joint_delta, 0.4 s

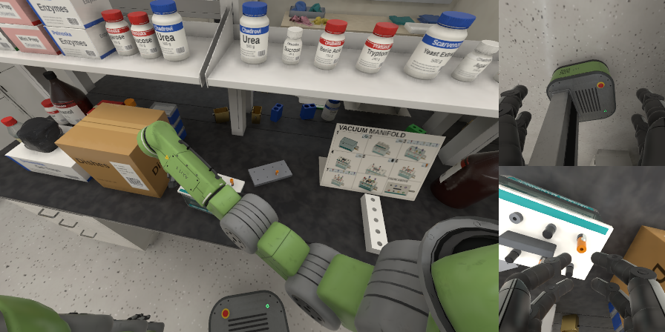R joints -42 27 53 28 127 121 94, 556 163 1107, 26 -3 -96, 10 99 0, 23, tips 18 -20 147, 18 19 147, -18 19 147, -18 -19 146. L joints 84 8 -11 69 147 99 -128, 98 436 694, -7 -28 -96, 97 -26 0, 126, tips 18 74 147, 18 -74 147, -18 -74 147, -18 74 147. Torso joints 846. Base. Head -8 51. Camera 107 -8 1686, 62 -9 -78, -14 -99 0

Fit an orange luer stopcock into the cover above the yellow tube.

R500504508490497505496501t500500500i500500500m500500500r500500500 L500498501504499503499500r500500500 T499 B500500500
